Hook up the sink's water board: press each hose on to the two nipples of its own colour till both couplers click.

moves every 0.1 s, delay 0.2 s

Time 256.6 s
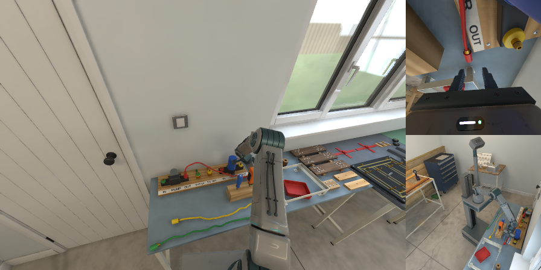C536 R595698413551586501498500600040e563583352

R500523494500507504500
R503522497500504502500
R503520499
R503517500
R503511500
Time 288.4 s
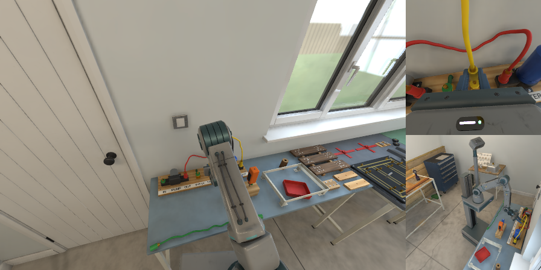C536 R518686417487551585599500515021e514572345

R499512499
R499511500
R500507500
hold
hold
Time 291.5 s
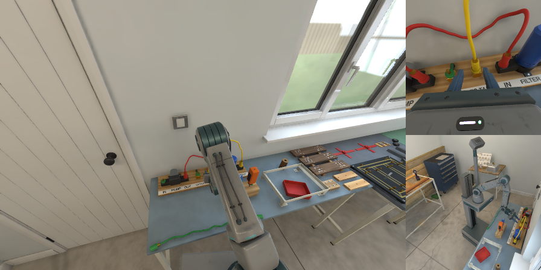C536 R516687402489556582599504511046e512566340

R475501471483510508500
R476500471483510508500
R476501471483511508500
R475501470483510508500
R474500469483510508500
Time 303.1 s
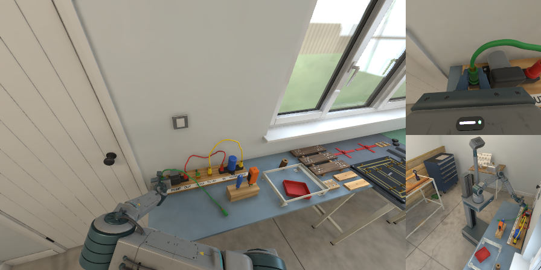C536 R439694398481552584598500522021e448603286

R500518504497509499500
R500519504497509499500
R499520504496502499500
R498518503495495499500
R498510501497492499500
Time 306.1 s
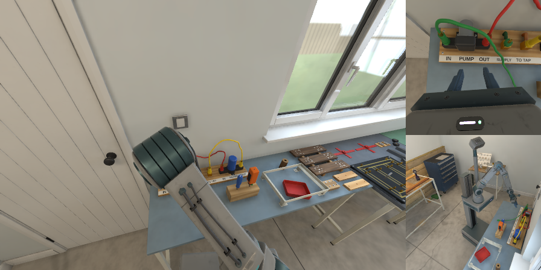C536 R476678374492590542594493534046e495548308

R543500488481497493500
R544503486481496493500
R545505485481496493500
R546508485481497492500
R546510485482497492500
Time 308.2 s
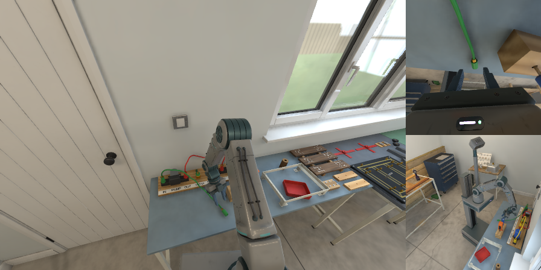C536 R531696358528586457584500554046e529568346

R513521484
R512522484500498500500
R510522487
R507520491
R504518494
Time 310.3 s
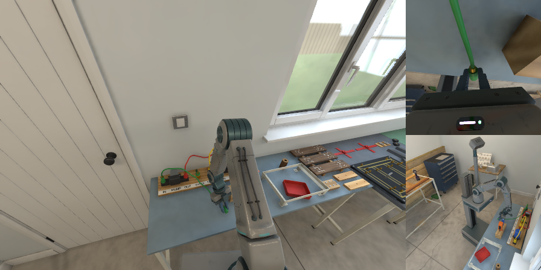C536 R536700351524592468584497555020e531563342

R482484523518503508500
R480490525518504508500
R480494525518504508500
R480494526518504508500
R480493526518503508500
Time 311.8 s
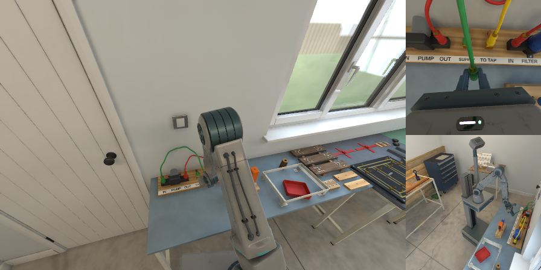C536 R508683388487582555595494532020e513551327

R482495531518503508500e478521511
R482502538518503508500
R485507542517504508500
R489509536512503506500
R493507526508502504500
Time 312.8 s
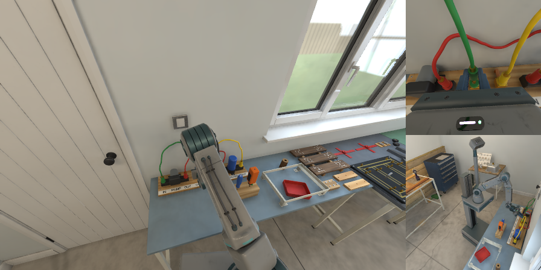C536 R497685412480552583597500524020e501570338

R500500500
hold
hold
hold
R500506499
R499513499500500501500
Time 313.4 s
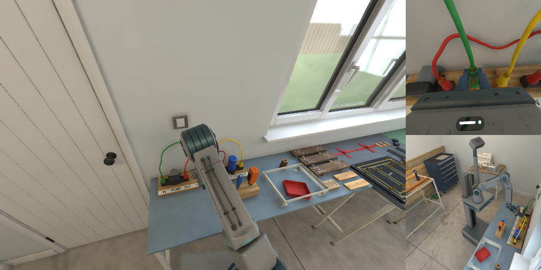C536 R497685412480552583597499524020e501570338

R499516499
R500513499
R501511499
R501510500
R500507501
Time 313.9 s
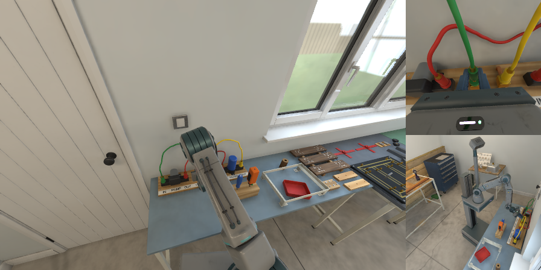C536 R497690412480552583597500524020e500576341

hold
R501502499
hold
hold
R500507500
R500512500
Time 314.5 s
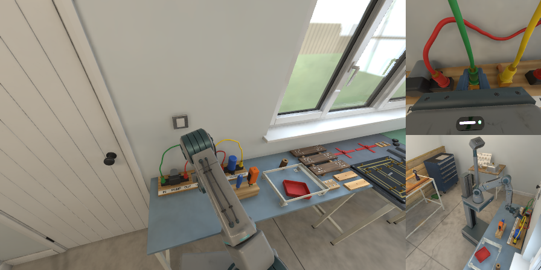C536 R497692412479551583597501524020e500577342

R500516501498500499500
R499518502496500499500
R499519503
R499519503
R499517503
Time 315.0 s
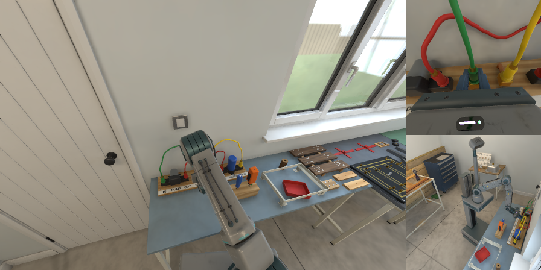C536 R496694413479551584597501524020e499580344

R499515503
R500509501497500499500
R500502500498500499500
R500500499
R500498499
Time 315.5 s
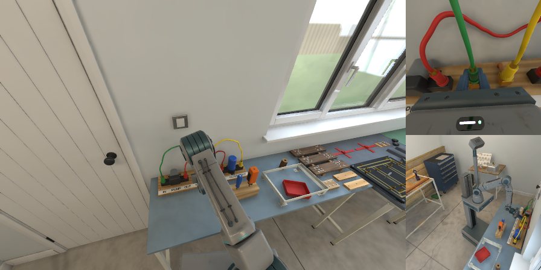C536 R497694412479550584597500524020e499579343

R500497499499500500500
hold
hold
hold
R501497499500500500514
hold
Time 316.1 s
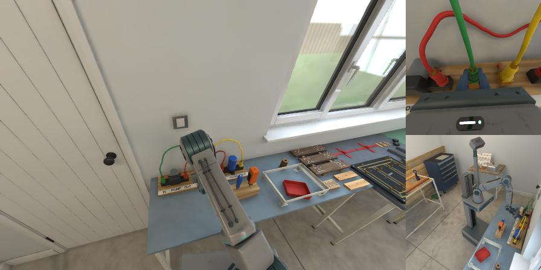C536 R497694412480552583597500524020e499579342

R501499498
hold
R501499496
R503492487
R506484475
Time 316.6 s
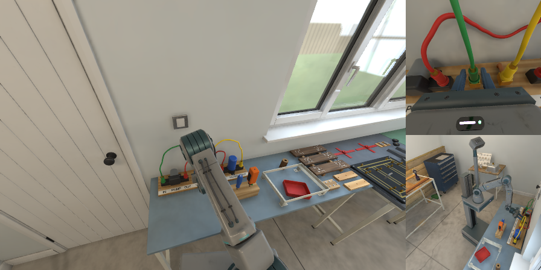C536 R497693411480552583597500524034e499578342

R509477464498500500500e501472482
R511472457495500499500
R511467455492500498500
R511466456488500497526
R511466458486500496500
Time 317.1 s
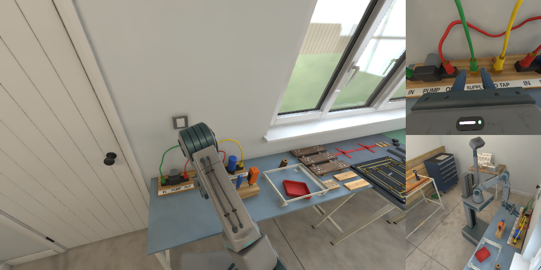C536 R501682394481557580597500523034e502562332

R509470462486499496500
R507477471489499497500
R505485482492500498500
R503492491
hold
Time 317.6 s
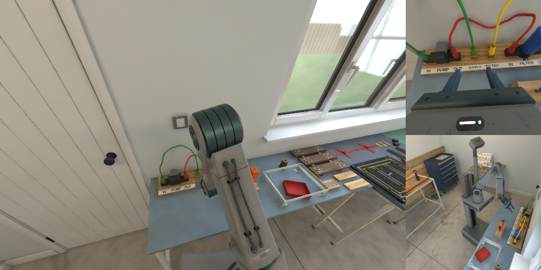C536 R505669378483572567597500524060e512542313

R500499499499500500500
hold
hold
hold
hold
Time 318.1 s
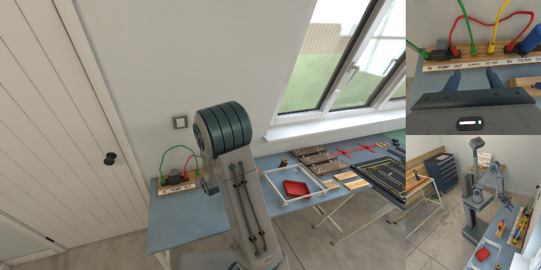C536 R505668376484573566597500524060e514541312

hold
hold
hold
hold
hold
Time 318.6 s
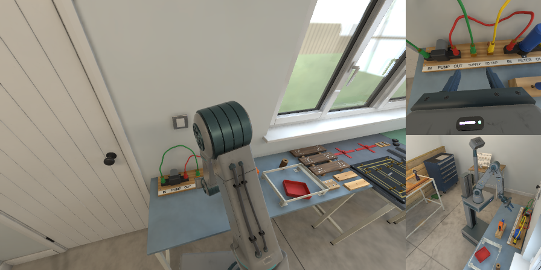C536 R505668376484573566597500524060e514541312

hold
hold
hold
hold
hold
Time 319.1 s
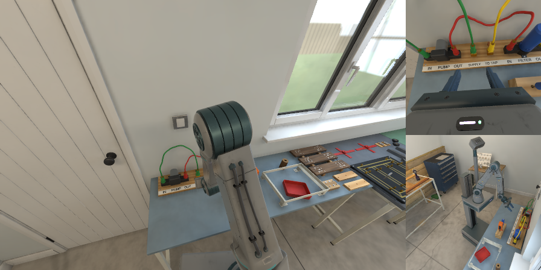C536 R505668376484573566597500524060e514541312

done
